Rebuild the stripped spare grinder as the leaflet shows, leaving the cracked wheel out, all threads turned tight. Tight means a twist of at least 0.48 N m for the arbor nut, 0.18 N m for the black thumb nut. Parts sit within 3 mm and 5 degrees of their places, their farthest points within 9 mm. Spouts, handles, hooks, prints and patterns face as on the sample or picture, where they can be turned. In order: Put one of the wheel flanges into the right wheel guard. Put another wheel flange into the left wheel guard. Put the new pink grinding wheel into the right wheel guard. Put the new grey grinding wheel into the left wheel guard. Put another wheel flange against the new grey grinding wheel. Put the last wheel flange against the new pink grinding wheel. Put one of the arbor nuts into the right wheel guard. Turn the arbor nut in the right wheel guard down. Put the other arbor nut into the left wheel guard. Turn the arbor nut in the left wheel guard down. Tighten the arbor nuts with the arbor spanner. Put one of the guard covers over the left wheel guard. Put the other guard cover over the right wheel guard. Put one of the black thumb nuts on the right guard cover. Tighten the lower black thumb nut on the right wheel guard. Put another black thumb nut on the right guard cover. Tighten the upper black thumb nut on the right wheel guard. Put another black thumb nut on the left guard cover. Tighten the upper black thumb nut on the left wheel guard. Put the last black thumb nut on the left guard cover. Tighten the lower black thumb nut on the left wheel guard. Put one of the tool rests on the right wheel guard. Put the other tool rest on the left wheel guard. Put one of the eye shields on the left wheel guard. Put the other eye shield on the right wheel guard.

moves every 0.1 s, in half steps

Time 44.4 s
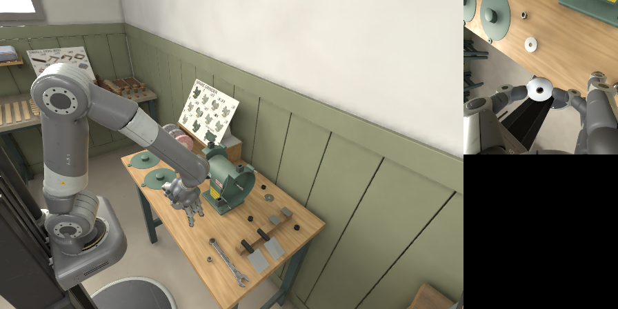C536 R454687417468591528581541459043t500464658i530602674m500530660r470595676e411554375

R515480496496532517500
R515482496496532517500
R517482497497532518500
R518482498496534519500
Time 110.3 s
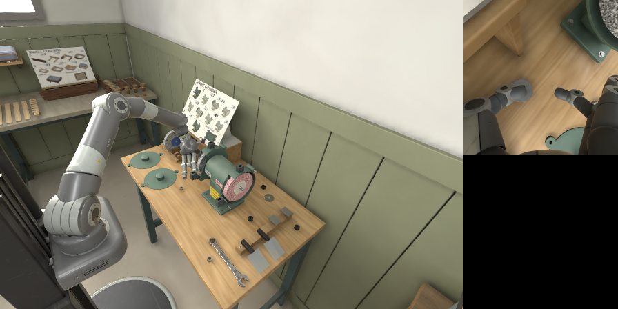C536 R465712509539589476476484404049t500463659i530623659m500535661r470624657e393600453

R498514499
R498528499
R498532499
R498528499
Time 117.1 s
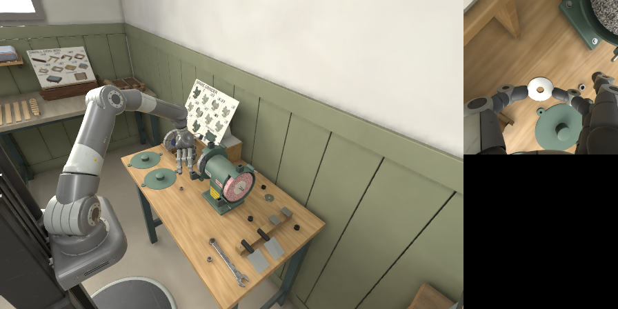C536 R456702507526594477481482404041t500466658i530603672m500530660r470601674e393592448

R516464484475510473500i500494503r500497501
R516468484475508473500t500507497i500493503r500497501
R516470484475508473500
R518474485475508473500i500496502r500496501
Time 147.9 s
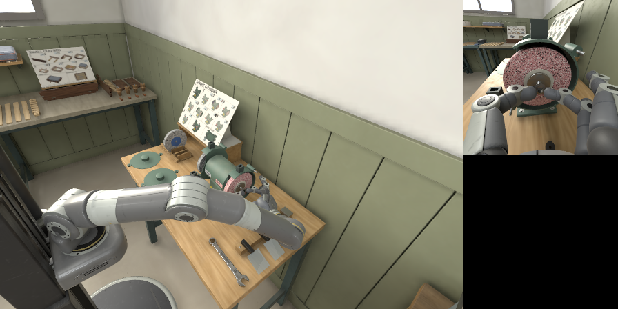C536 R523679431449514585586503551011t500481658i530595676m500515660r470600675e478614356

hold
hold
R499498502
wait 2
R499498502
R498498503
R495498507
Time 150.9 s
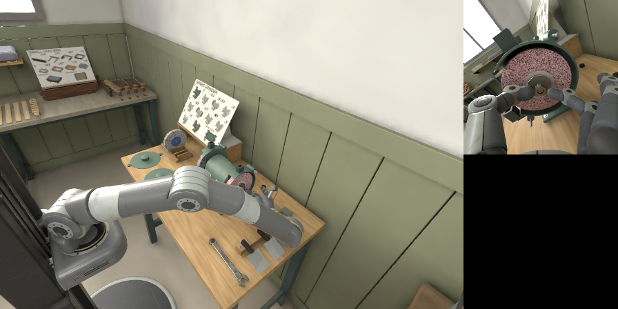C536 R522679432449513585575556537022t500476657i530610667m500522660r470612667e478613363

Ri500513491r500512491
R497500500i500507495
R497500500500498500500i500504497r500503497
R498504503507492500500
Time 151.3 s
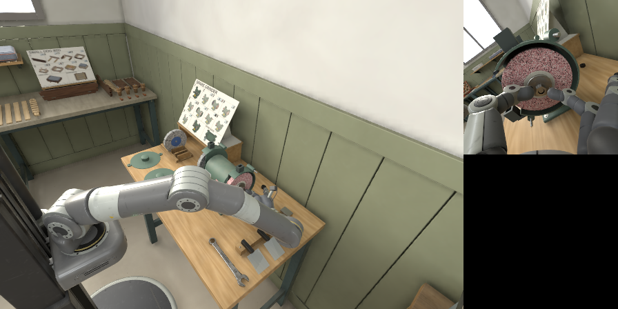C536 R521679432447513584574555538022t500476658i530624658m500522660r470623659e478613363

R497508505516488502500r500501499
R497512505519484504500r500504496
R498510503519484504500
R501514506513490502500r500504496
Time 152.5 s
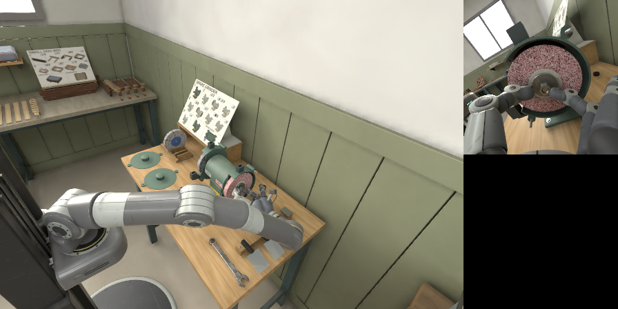C536 R518681432438499578568550554024t500477658i530625657m500525661r470621661e481625360

R518524515t500499500m500494499
R524494522m500497500r500503497
R518468515m500499500e501494520
R502460504t500504499m500501500
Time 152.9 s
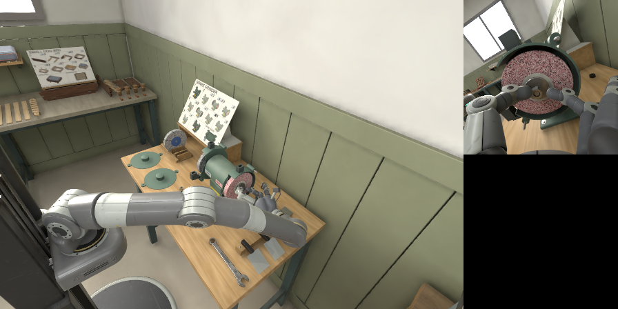C536 R522678435438499578568550554024t500474658i530625657m500521660r470620661e483629363

R482476490m500501500r500503497
R473506479
R478530482t500501500r500503497
R497538500m500495498r500506494
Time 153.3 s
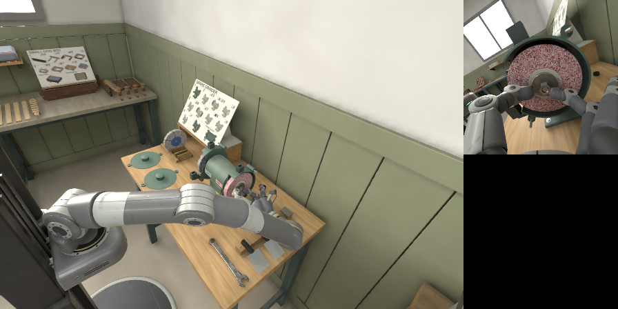C536 R518681432438499578568550554024t500476658i530625657m500524661r470618663e481625360

R518522515m500495498
R525494520r500507494
R520468517m500499500
R501460506r500503497
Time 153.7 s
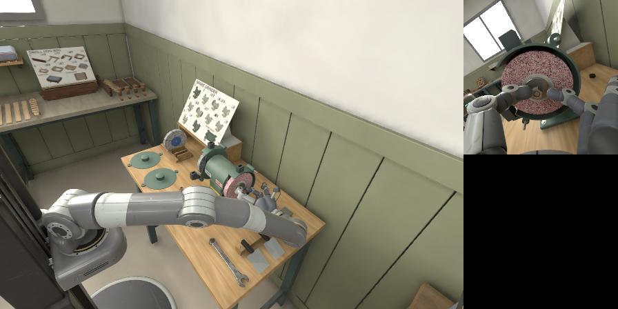C536 R522678435438499578568550554023t500474659i530625657m500521660r470623659e483629363

R481476489t500504498m500501500r500503497
R473506479t500502499
R481532482r500505496
R498540499m500495499
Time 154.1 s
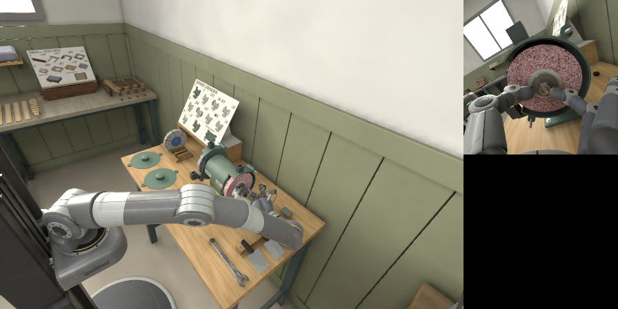C536 R518681432438499578568550554024t500477658i530625657m500524660r470623659e481625360

R517522514t500499500m500495499r500503497
R524494522m500498500
R520468517
R502460504t500503499
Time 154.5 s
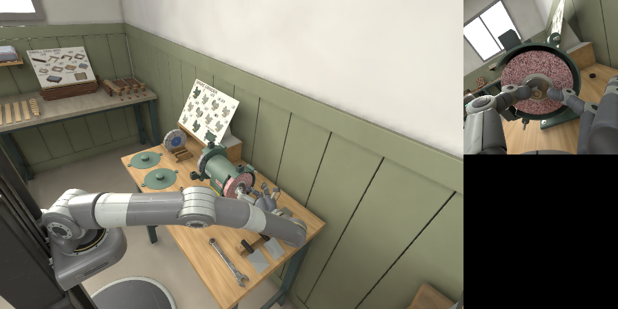C536 R522678435438499578568550554024t500473658i530625657m500521660r470625657e483629362

R481476489t500505499
R473506479t500503500
R480530483t500501500
R497540500
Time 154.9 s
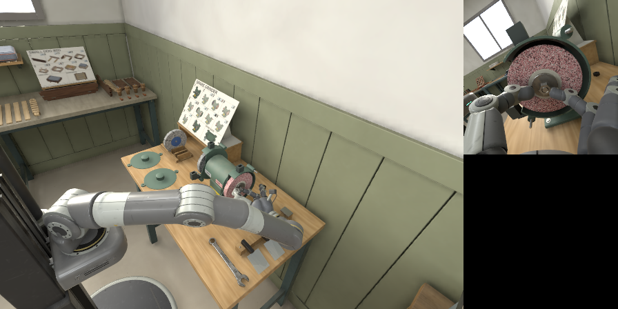C536 R518681432438499578568550554024t500477658i530625657m500524661r470625657e481625360

R517524514m500495498
R525494520m500498499
R520468517
R500458503m500501500
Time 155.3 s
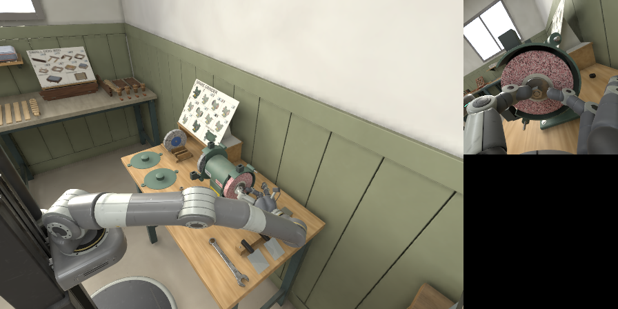C536 R522678435438499578568550554024t500474659i530625657m500521660r470625657e483629362

R481476489t500504498
R475506480t500502499e492474490
R480532483
R497540500m500495499
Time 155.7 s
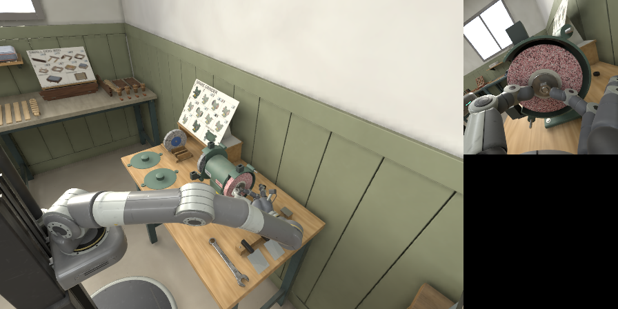C536 R518681432438499578568550554025t500476658i530625657m500524661r470625657e481624360

R517522514m500494498
R525492520m500498499
R520468517m500499500
R502462504
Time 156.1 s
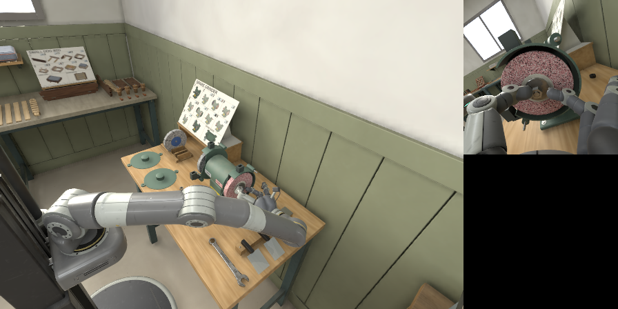C536 R522678435438499578568550554023t500474658i530625657m500521660r470625657e483629363

R481476489t500504499
R473506479
R478532482t500501500
R492536494
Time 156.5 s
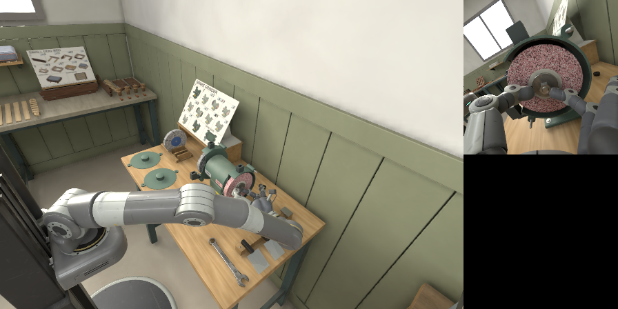C536 R518681432438499578568550554024t500477658i530625657m500524661r470625657e481624360

R504520505t500499500m500495498
R507510507
Rm500499500
Rm500501500
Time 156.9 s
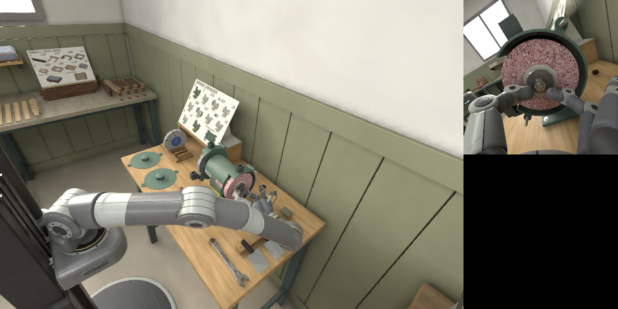C536 R519683433438499578568550554021t500476658i530625657m500521660r470625657e482628361

Rm500501500
hold
R507502505
R513500509
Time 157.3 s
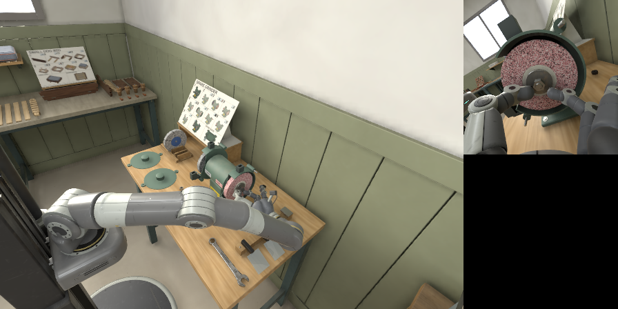C536 R520683433438500578568550554022t500476658i530625657m500522660r470625657e482628361

R518484513499502502500
R517464514
R499460504500500500500t500504499
R481478489t500504499
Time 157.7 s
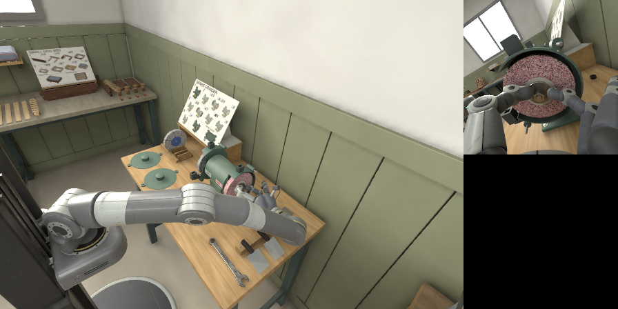C536 R521677435438500579568550554023t500476658i530625657m500522660r470625657e482626362

R475506480t500502499
R480530483
R497540498m500495499
R517524514t500499500m500494498
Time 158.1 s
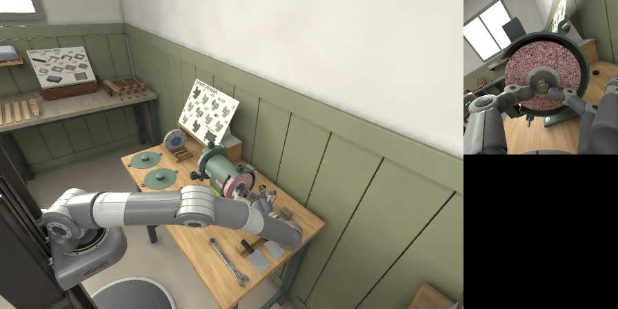C536 R519682433438499579568550554022t500477657i530625657m500523660r470625657e482626360

R525494520m500498499
R520468517m500499500
R501460506t500504499
R481476489e489458495
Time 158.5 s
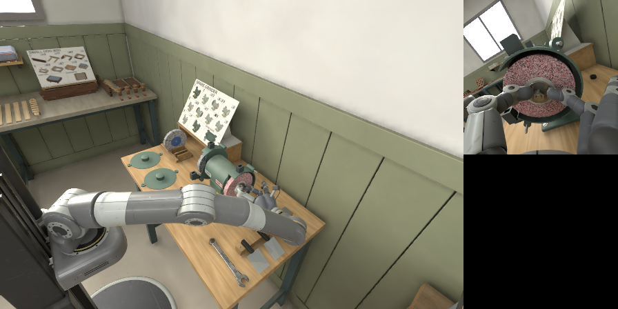C536 R521677435438500579568550554022t500475658i530625657m500521660r470625657e482627362

R475504480
R480530483
R496540499
R516522516t500499500m500495498
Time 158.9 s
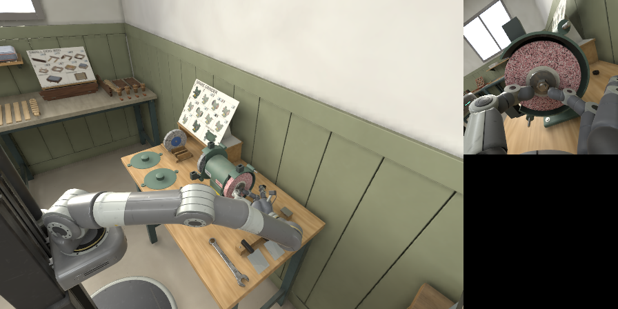C536 R519682433438499579568550554022t500477658i530625657m500522660r470625657e482626361

R525494523m500498499
R520468517
R500462503t500504499m500501500
R481476489t500504499
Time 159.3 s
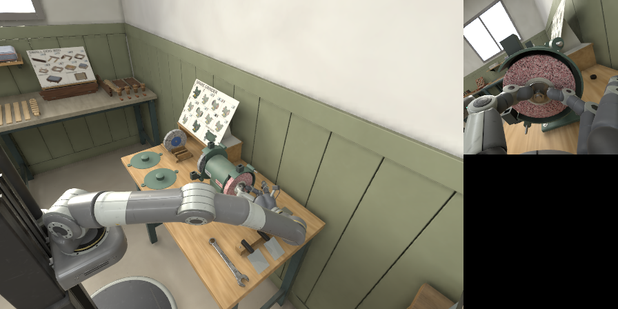C536 R521677435438500579568550554023t500475658i530625657m500521660r470625657e482626363

R475506480
R480532483t500501500
R498540499m500495499
R517522514m500494499
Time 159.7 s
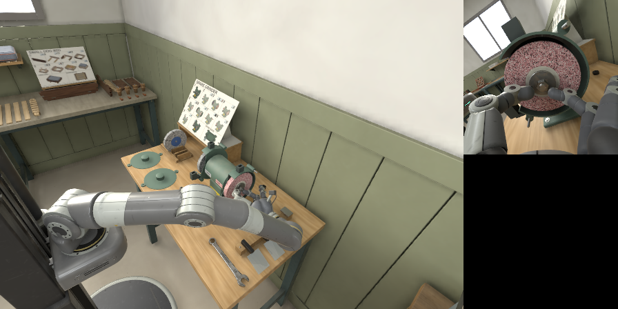C536 R519682433438499579568550554023t500477658i530625657m500523660r470625657e482626361

R525492520m500498500
R520468517
R501462506
R481478489t500503498
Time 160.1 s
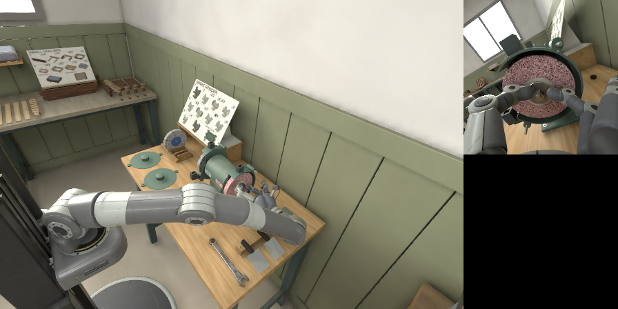C536 R521677435438500579568550554022t500476658i530625657m500521660r470625657e482626363

R473504479
R480530483
R498540499m500495498
R517524514t500500501m500494498
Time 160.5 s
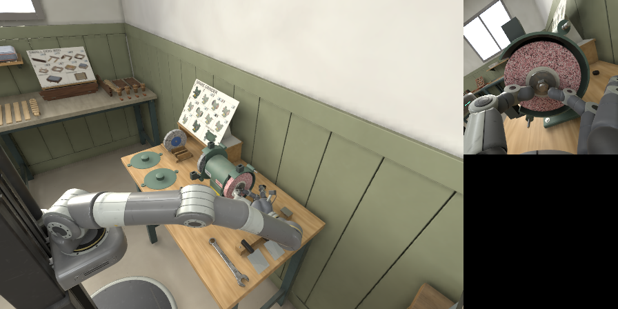C536 R519682433438499579568550554022t500477657i530625657m500522660r470625657e482626360

R525494520m500498499
R520468517
R501460506t500504499m500501500
R479476492t500504498
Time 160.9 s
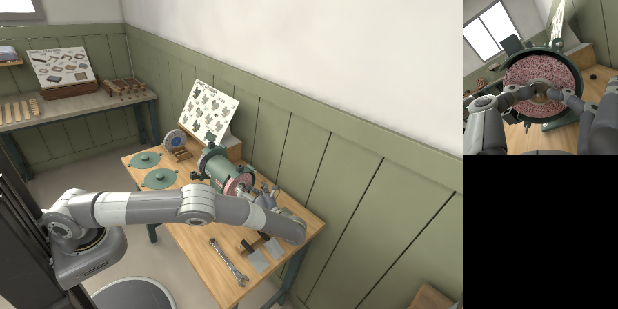C536 R521677435438500579568550554022t500476659i530625657m500521660r470625657e482626362

R472506480t500501499e491472489
R481530482e499500494
R500538500m500495498
R517524514m500494498
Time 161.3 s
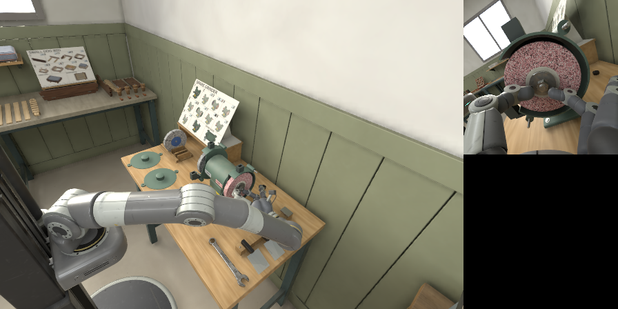C536 R519682433438499579568550554023t500477658i530625657m500523660r470625657e482626361

R525494520
R520468517m500499500
R501462506
R480478491t500503499
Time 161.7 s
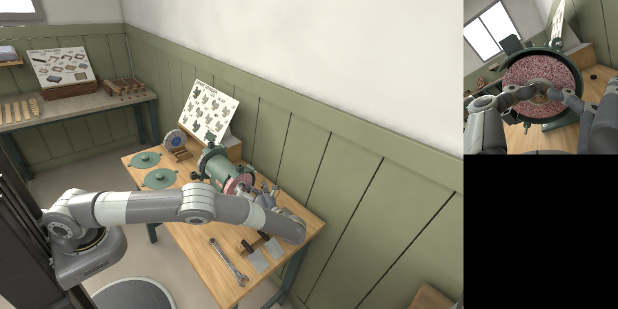C536 R521677435438500579568550554022t500475658i530625657m500521660r470625657e482626363

R473504479
R481530482t500501500
R498540499
R517524514m500494498
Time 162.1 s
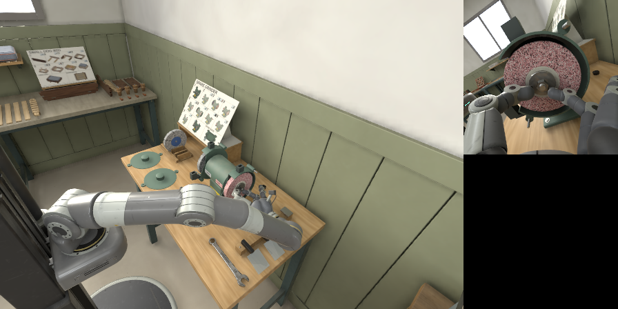C536 R519682433438499579568550554022t500476658i530625657m500522660r470625657e482626361

R525492520m500498499
R520468517
R501462506m500501500
R480478491
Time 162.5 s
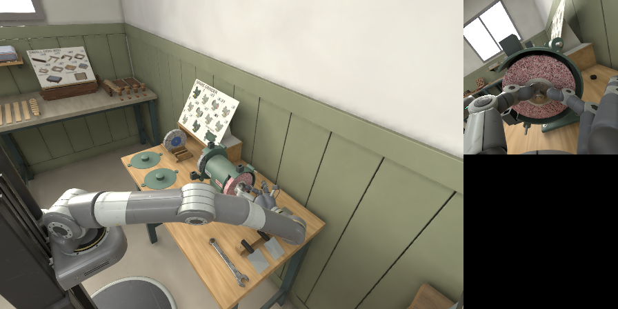C536 R521677435438500579568550554022t500476658i530625657m500521660r470625657e482626363

R473506479
R481528482
R500524493m500495499
R519500504m500494499
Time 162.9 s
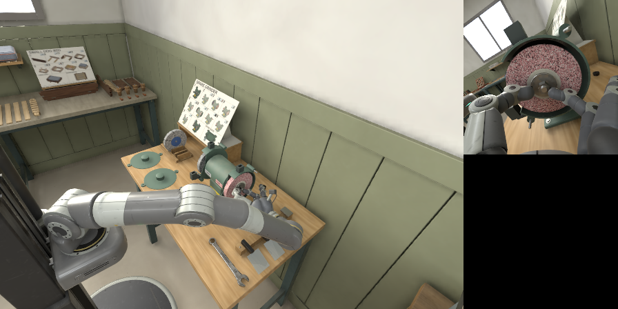C536 R519680433438499579568550554023t500476658i530625657m500523660r470625657e481625360

R518494505m500496499
Rm500499500
hold
Rm500501500
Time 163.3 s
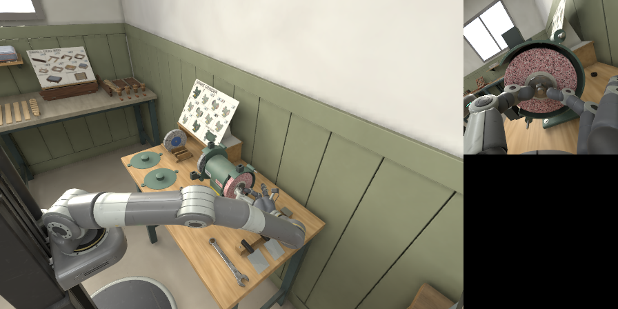C536 R521679433438499579568550554021t500477658i530625657m500521660r470625657e482627361

R503500500t500496500m500504500
R511500488m500504500
R521496473500500497500
R529480462500500490500
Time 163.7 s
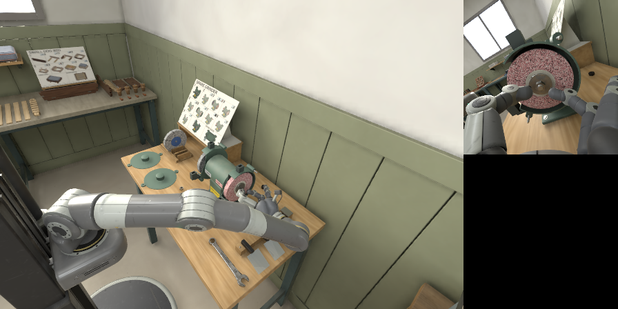C536 R524679429438501579569549553028t500473658i530625657m500524660r470625657e482629360

R529460462500500483500
R508430479500498473500
R485406497498498464500e470388501
R474396509497496463500
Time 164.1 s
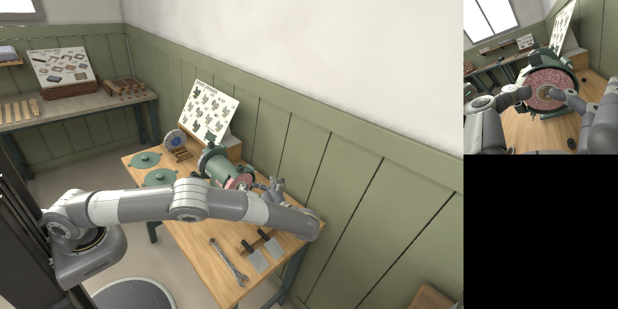C536 R525662426439515578577533554028t500473658i530625657m500525660r470625657e478616357

R470402511497496463500
R465412515497494463500
R456420520495492465500
R444432534495492465500
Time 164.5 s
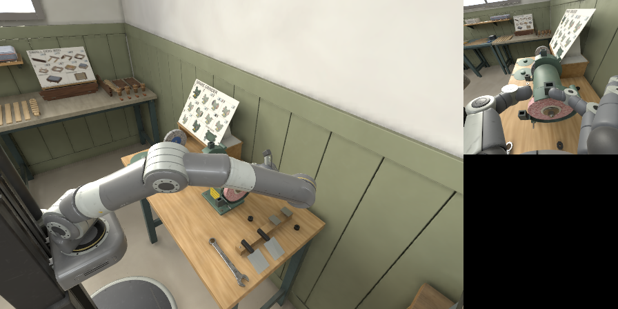C536 R516644430443534575581513557028t500473658i530625657m500525660r470625657e466592359

R436448543495492465500
R429462548493490465500
R427474551491490464500
R426486556490488466500
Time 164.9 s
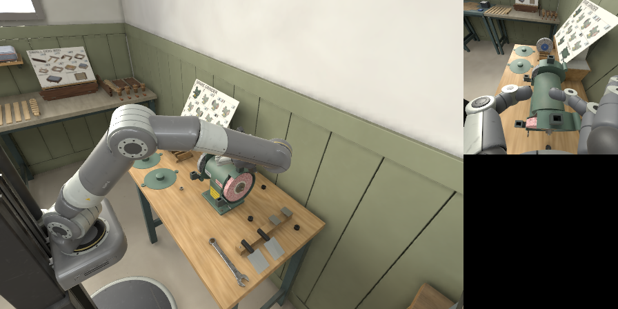C536 R501637441450552569578494562028t500473658i530625657m500525660r470625657e448572365

R424494556489488468500
R424500559489488468500
R421506560489488468500
R419512563486486468500
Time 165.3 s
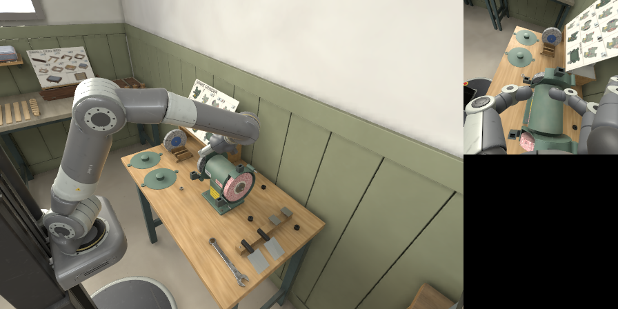C536 R483638453459569559569481570028t500473658i530625657m500525660r470625657e429560372

R419518563483486468500
R419526563482488470500
R419534560482488473500
R421546557481488475500
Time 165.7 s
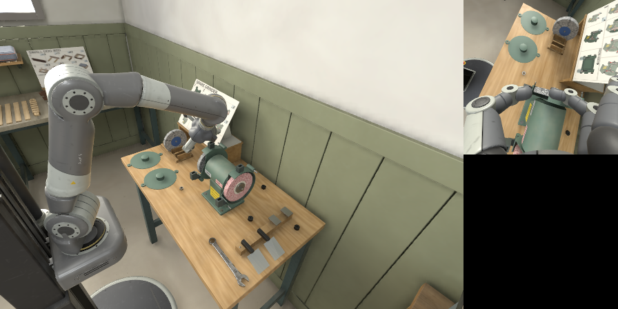C536 R466646467470584545557478579028t500473658i530625657m500525660r470625657e414555378

R427558551480488476500
R434570544480488476500
R444582534481490479500
R457592523481492482500
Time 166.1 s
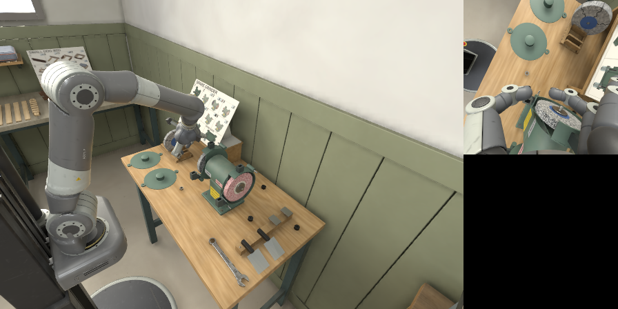C536 R452663475482594529546482587028t500473658i530625657m500525660r470625657e411555383

R468598514480494483500
R479602505480494483500
R487606498482496485500
R492606494482496487500
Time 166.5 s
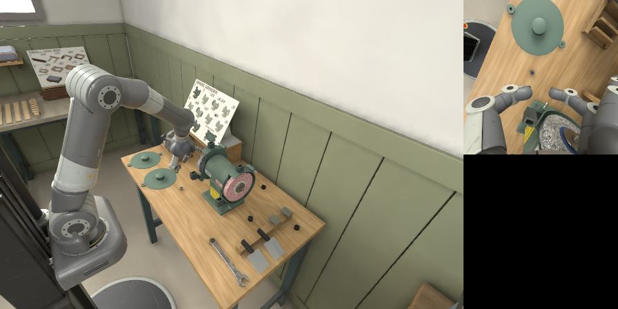C536 R448686476492599514541491591028t500473658i530625657m500525660r470625657e418559393

R493606493484498488500
R492602494485498490500
R490596493485498490500
R495578494489500492500
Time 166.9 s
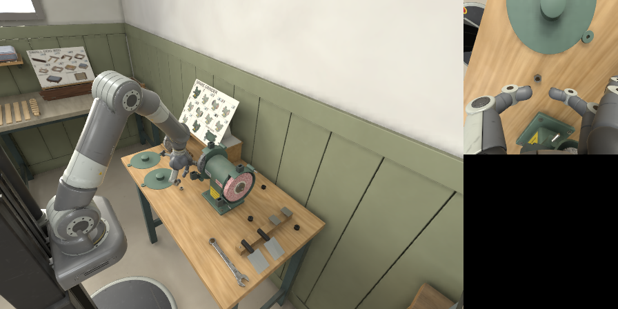C536 R446708474498600502539499592028t500473658i530625657m500525660r470625657e424567407

R498554496493500495500
R500524497498500496500
R500506497
hold
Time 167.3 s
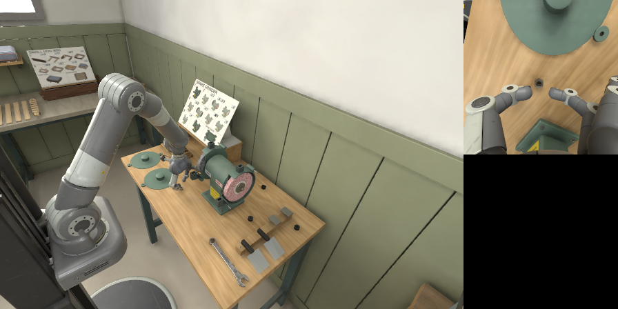C536 R446713474500600500540500592028t500473658i530625657m500525660r470625657e425570412

hold
hold
R498510499500496500500
R498522496499492502500
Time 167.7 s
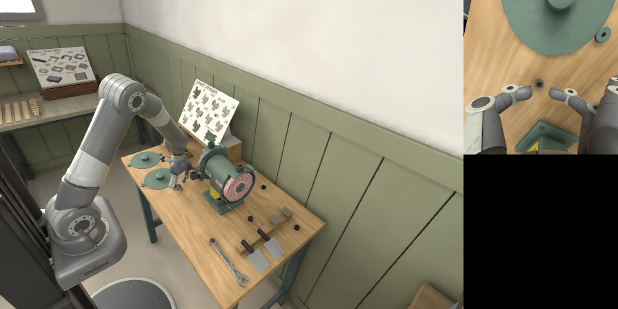C536 R446715474500600500538500593028t500473658i530625657m500525660r470625657e425570413

R500526497499494502500
R500526500
R500522500
R500520500
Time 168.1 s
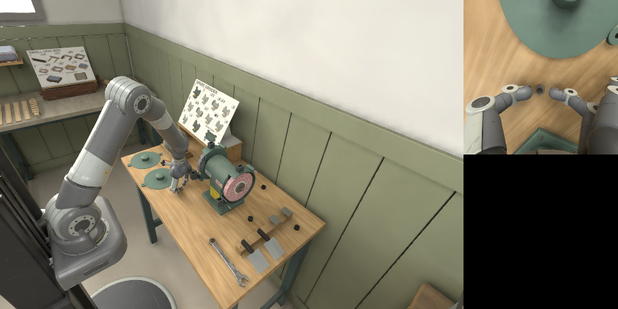C536 R446720474500600499536501593028t500473658i530625657m500525660r470625657e427573416

R500512500
hold
hold
Rt500507500m500495500
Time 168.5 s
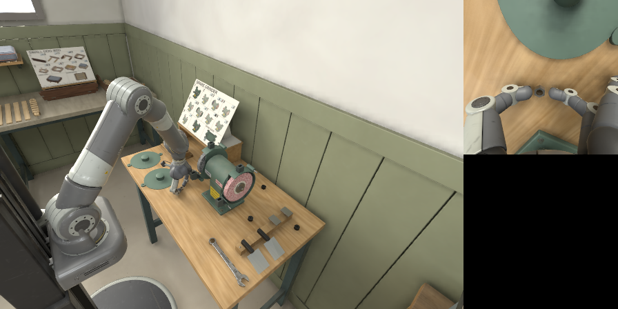C536 R446721474500600500536500593028t500473658i530625657m500524660r470625657e428574416

hold
Rm500495500
Rt500504500m500495500
Rm500495500
Rt500498500m500499500
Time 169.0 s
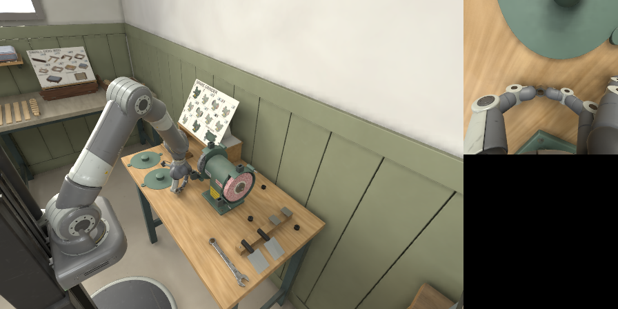C536 R446721474500600500536500593015t500479658i530625657m500518661r470625657e428574416

R501502498t500499498i500499501m500498498r500498502
Rt500501498i500496503m500495497r500493506
Rt500504497i500491507m500494496
R500500500i500492507r500492506
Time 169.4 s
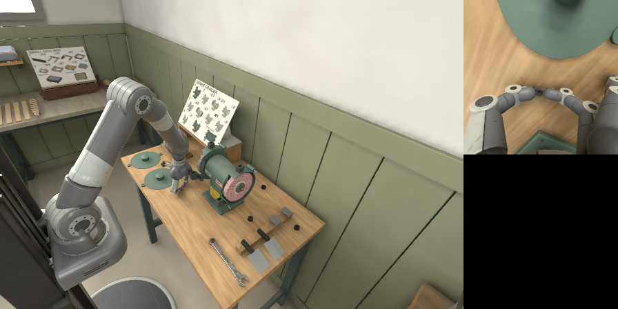C536 R446721474500600500536500593014t500479657i530620661m500516659r470620661e428574416

Rt500505498i500492506m500494498r500492506
Ri500492506r500492506
Rt500504499i500492506r500492506
Rt500504499i500492506m500494498r500492505
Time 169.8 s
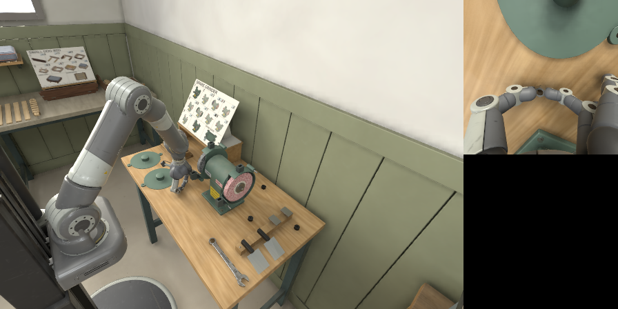C536 R446720474500600501536499593013t500480656i530615665m500516659r470615665e428573416

R498506499t500502500i500492505m500496498r500492505
Ri500493505m500497499r500492505
Ri500495503r500492505
R500494500497500500500i500495503r500494504
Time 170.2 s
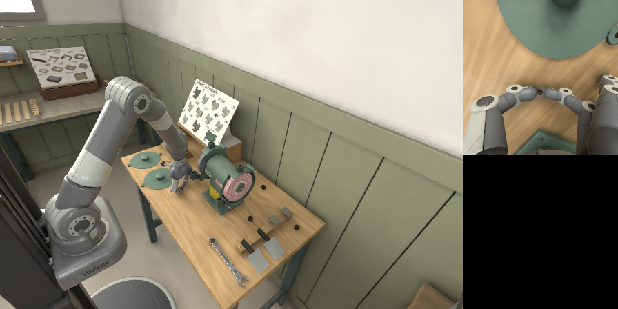C536 R446720474501600502536498593013t500480656i530613666m500516660r470612666e427573416

R500482497t500501500i500497502m500496498r500496503
R495462489492496504500t500503500i500497501m500495498
R486438478487490505500t500503499i500498501m500494498r500499501
R477420467483484507500t500504499i500496502r500497502
